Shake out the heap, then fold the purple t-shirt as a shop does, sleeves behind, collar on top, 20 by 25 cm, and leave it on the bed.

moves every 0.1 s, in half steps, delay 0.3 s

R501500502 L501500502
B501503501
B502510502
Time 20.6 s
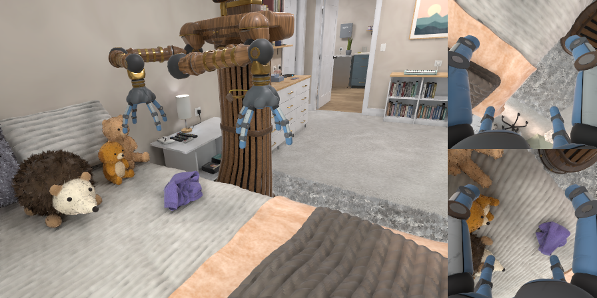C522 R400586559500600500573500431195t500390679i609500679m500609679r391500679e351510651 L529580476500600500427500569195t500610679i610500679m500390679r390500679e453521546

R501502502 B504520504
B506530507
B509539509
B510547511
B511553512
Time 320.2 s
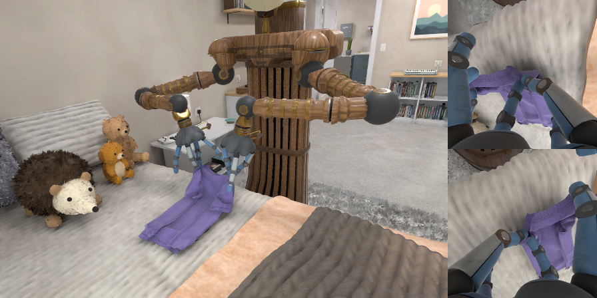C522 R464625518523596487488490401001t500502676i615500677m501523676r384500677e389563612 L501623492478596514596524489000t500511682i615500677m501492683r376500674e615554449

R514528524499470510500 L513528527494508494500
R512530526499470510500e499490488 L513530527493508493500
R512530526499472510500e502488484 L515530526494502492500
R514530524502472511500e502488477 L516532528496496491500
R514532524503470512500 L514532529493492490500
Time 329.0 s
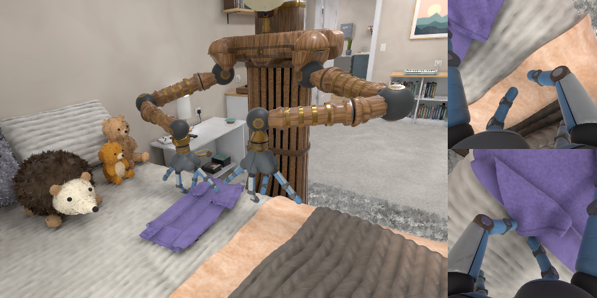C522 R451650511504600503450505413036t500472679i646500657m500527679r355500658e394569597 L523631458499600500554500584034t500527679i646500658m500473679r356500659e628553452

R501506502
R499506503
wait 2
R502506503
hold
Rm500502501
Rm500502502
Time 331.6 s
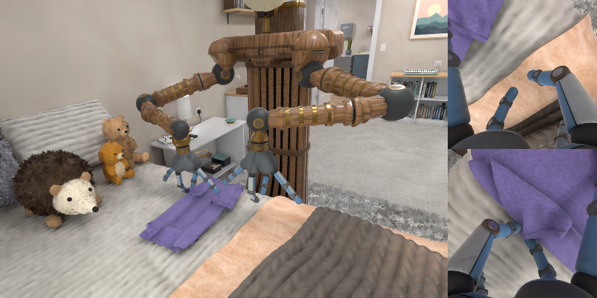C522 R451650511504600503450504413015t500483679i646500657m500517678r355500658e394570597 L523631458499600500554500584034t500527679i646500658m500473679r356500659e628553452

Rt500505500m500495500
Rt500506500m500496501
Rt500506499m500495500
Rt500506500m500494502
Rt500509495i498500502m500491495r501500501
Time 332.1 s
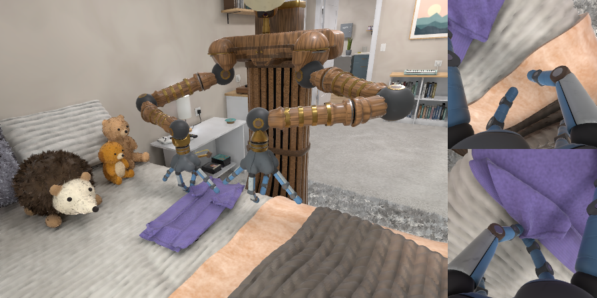C522 R451650511504600503450504413001t500489679i646500657m500510679r355500658e394570597 L523631458499600500554500584034t500527679i646500658m500473679r356500659e628553452

Rt500516492i494500505m500483490r505500505
R502510503t500522488i493500506m500477486r508500506
R502506503i492500506r508500506
Ri492500506r508500506
Ri492500506r508500506
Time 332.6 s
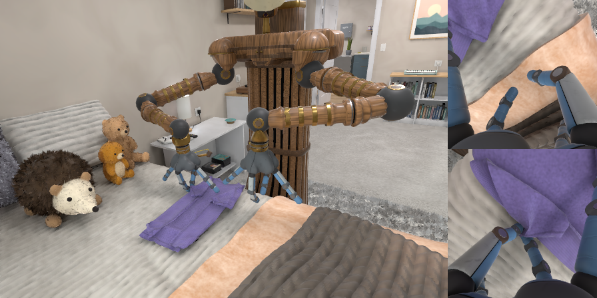C522 R451650511504600503450504413000t500489682i644500659m500509681r355500658e394569597 L524631458499600500554500584034t500527679i646500658m500473679r356500659e628553452

Ri492500505r508500505
Ri492500505r508500505
Ri492500505r508500505
Ri492500505r508500505
R501506504i491500505r509500505
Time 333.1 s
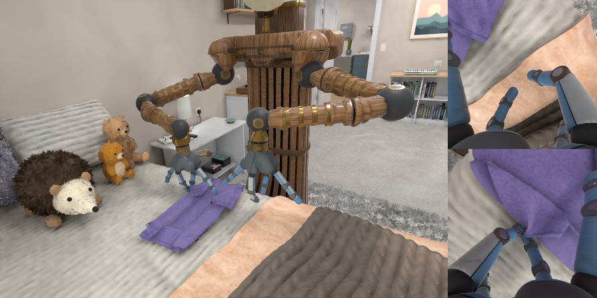C522 R451650511504600503450504413000t500489683i632500668m499508682r368500668e394569597 L523631458499600500554500584034t500527679i646500658m500473679r356500659e628553452

Ri494500503r508500504
Ri496500502
Ri497500501r504500502
R502508503i497500501
Ri497500501
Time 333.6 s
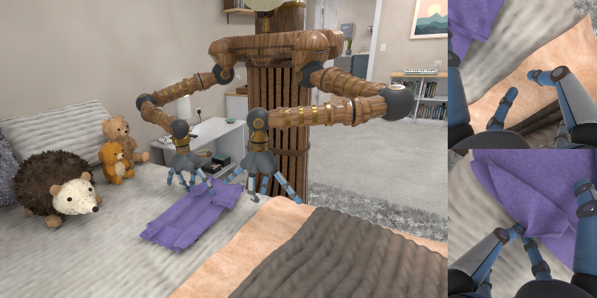C522 R451650511504600503450504413000t500489683i620500675m499508682r380500675e394569597 L523631458499600500554500584034t500527679i646500658m500473679r356500659e628553452

Ri498500501
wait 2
R502500503
R502492503
R501482502
R504474502498498501500
R507472500498496501500
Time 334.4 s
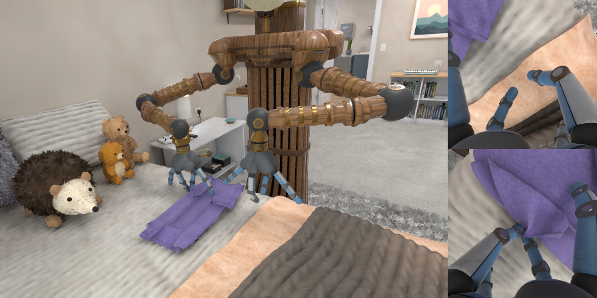C522 R451649511504600503450505413000t500489683i616500677m499508682r384500677e394569597 L523631458500600500554500584034t500527679i646500658m500473679r356500659e628553452

R509474499498494501500
R512476499497494502500
R513478498498494504500
R512482499e501478483
R512488499498496501500
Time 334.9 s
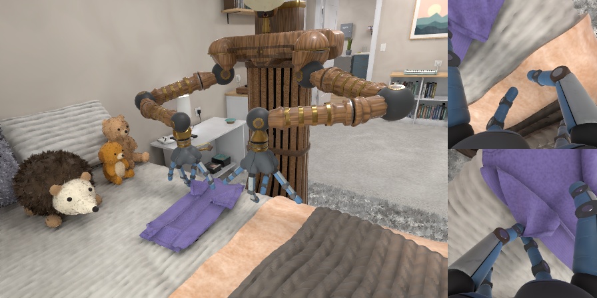C522 R453642510503600502453503412000t500489683i616500677m499508682r384500677e393566596 L523631458499600500554500584034t500527679i646500658m500473679r356500659e628553452

R506494501
R501500502500500500500
R499502503
hold
hold
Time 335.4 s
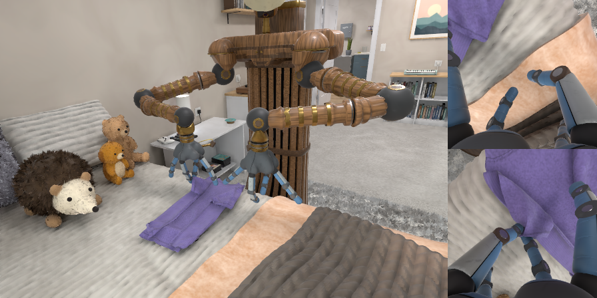C522 R455638510501600500456501410000t500489683i616500677m499508682r384500677e393563594 L523631457499600500554500584034t500527679i646500658m500473679r356500659e628553452

hold
R507496500500496500500
R515488497498494501500
R523484494498492501500
R531482492498488501500
R538488489498484501500
R545494489500484500500
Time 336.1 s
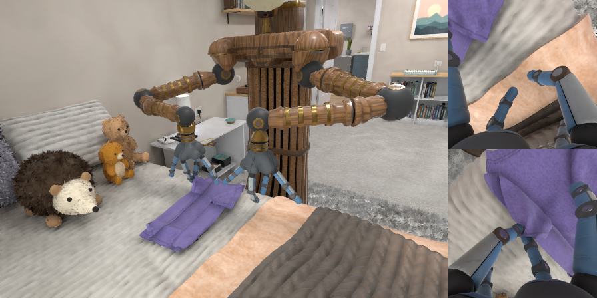C522 R457637509501600500458501409000t500489683i616500677m499508682r384500677e394562592 L523631458500600500554500584034t500527679i646500658m500473679r356500659e628553452

R551500490500484500500e519492453
R551506490500486500500
R549512491500486500500
R548518492500486500500m501477486
R543524493499486498500
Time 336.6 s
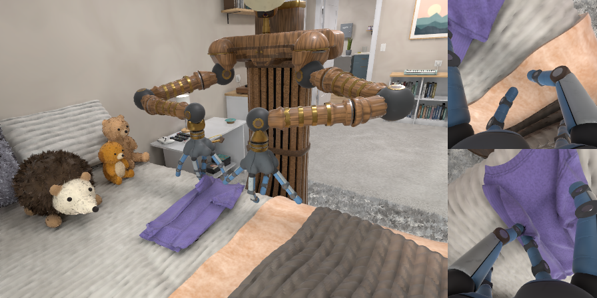C522 R468634506500600500471500404000t500489683i616500677m499508682r384500677e397560582 L523631457500600500554500584034t500527679i646500658m500473679r356500659e628553452

R539530493499488498500
R534532494500490500500
R530530494498492501500e517506475
R522522497497494499500
R514516500499494498500
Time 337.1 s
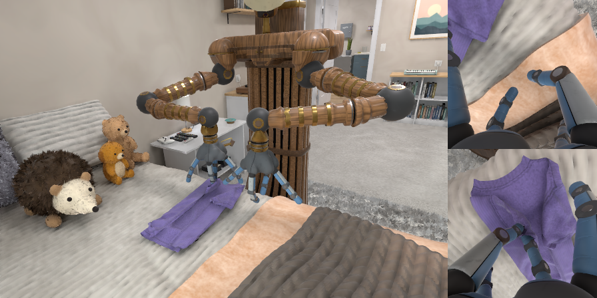C522 R481639503500600500484500401000t500489683i616500677m499508682r384500677e403564573 L524631457499600500554500584034t500527679i646500658m500473679r356500659e628553452

R506510501
hold
hold
hold
hold
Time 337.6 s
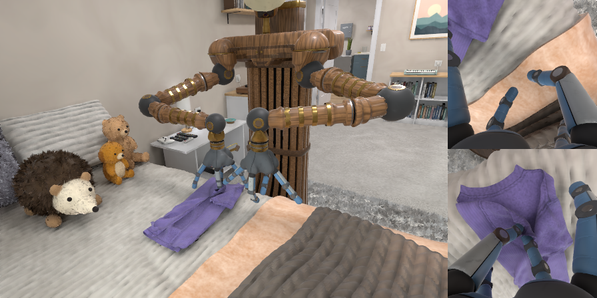C522 R486645502500600500490500401000t500489683i616500677m499508682r384500677e407566568 L524631457499600500554500584034t500527679i646500658m500473679r356500659e628553452

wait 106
R501500502t500519489i502500499m501479487r499500499
R503498501t500509493i512500494m501490492r489500494
R503496501t500495497i524500485m501507497r476500486
R503498501t500487498i522500486m501517499r478500486
Rt500484499i518500487m501516498r484500489
Rt500490499i511500492m500512500r493500494
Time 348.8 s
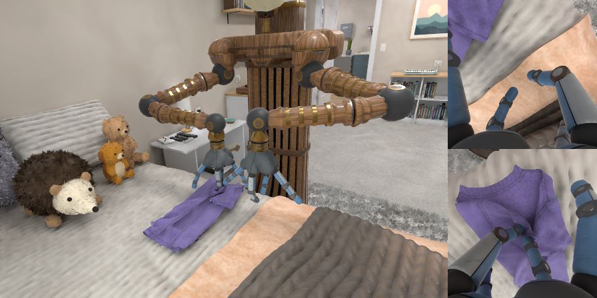C522 R487644502500600500490500401000t500489682i622500674m499509681r379500674e407566568 L523631457499600500554500584034t500527679i646500658m500473679r356500659e628553452

Rt500498499i507500494m500504500r495500496
hold
Ri501500499m500499500r495500496
Rm500499500r495500495
hold
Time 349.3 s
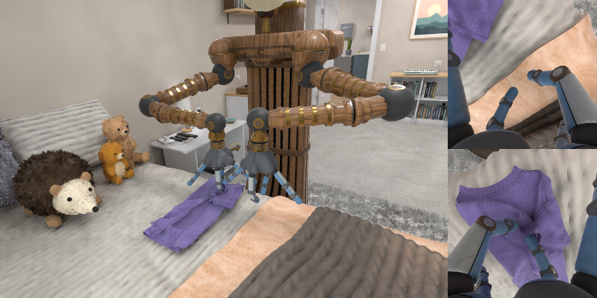C522 R487644502500600500490500401028t500476679i645500658m500524679r360500663e407566568 L523631457499600500554500584034t500527679i646500658m500473679r356500659e628553452

Rr496500496
hold
Rr495500496
Rr495500496
hold
R499500503r499500499
R498500504r499500499
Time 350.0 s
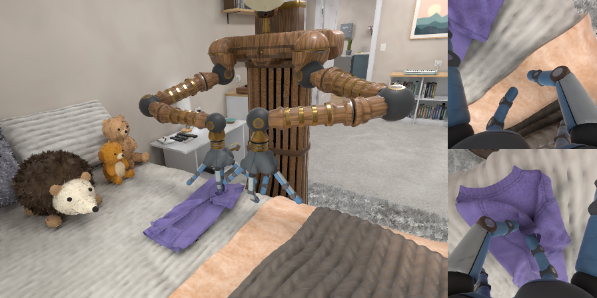C522 R487644502500600500490500401027t500477679i646500657m500523679r358500661e407566568 L524631457499600500554500584034t500527679i646500658m500473679r356500659e628553452

hold
hold
hold
R501486502t500495500m500506500 Lt500502500m500498500
R504468502t500492500m500508500
R503460505501498502500t500493500 L498500504500502500500
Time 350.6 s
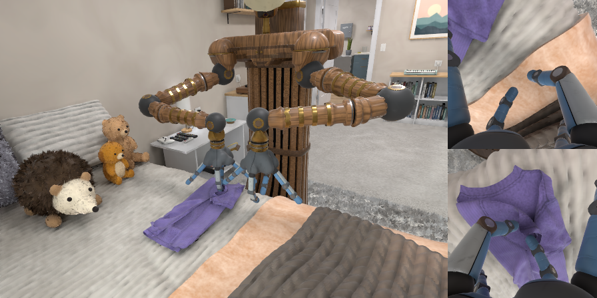C522 R487644502500600500490500401027t500477679i646500657m500523679r356500659e407566568 L523631457499600500554500584034t500527679i646500658m500473679r356500659e628553452

R501460509501492502500 L496500505
R488464522500482500500e484466513 L493502507
R471470539500474500500 L488502508499500498500
R458478549500468500500 L483502511
R454488557502468499500 L480504513
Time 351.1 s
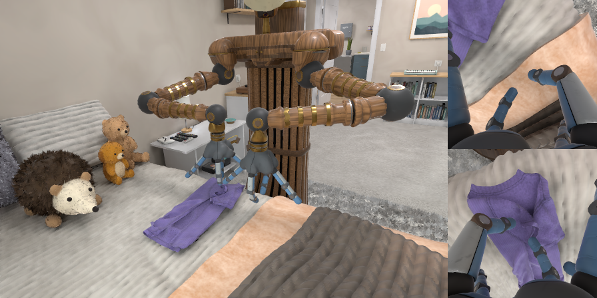C522 R487635503500600500494500400042t500469679i646500657m500530679r356500659e406562567 L523631458499600500555500584037t500529679i646500658m500471679r356500659e627553452

R454494562502470499500 L474506515e468498492
R458500564500472500500 L468508517500498500500e463498491
R459502565501472502500 L460508519e453502491
R459502568503472501500 L454512521500498500500
R459502568502472499500e473478578 L453516527
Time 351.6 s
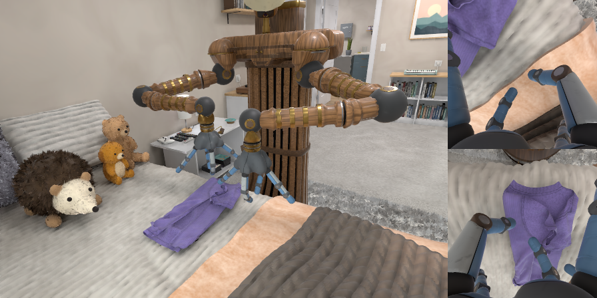C522 R475630517500600499524499403042t500469679i646500657m500531679r356500659e397557582 L517632461500600500554500584037t500529679i646500658m500471679r356500659e621553450

R461502567500474500500 L454518533
R466506561501478502500 L458520535498498501500
R472508552501482502500 L463522534
R479508540501486502500 L471520529501498502500e460512501
R484508530503490501500 L478516522501498502500e471504500
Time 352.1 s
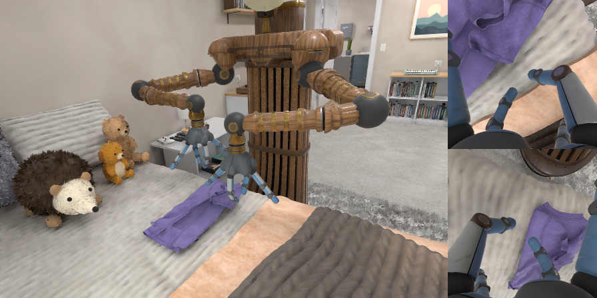C522 R464630536500600499549499413042t500469679i646500657m500531679r356500659e389553604 L505636468501600500553500585037t500529679i646500658m500471679r356500659e607556448

R492506517 L489510512
R499502506500498500500 L499504506
hold
hold
hold
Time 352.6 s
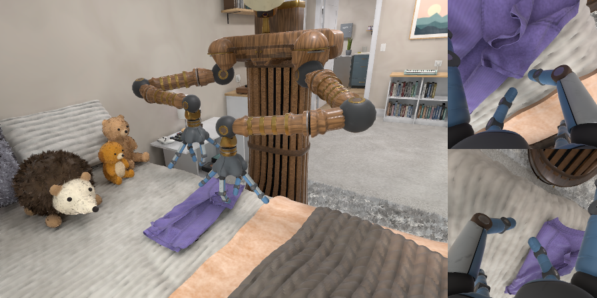C522 R459632544500600500557500418042t500469679i646500657m500531679r356500659e386551617 L498640473500600500552500586037t500529679i646500658m500471679r356500659e598560448

hold
R503502501
L503502501
hold
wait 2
L500500500500498500500
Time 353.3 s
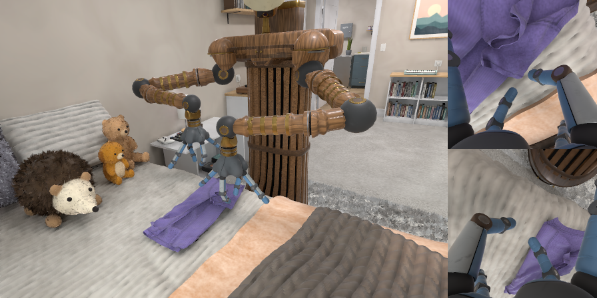C522 R459632544500600500558500418042t500469679i646500657m500531679r356500659e386552617 L498640473500600500552500586037t500529679i646500658m500471679r356500659e599560448

L500500500502494499500
L498504501503492501500
L498506501503490501500
L498508501504488499500
L498512501504486499500
L500516500504484499500
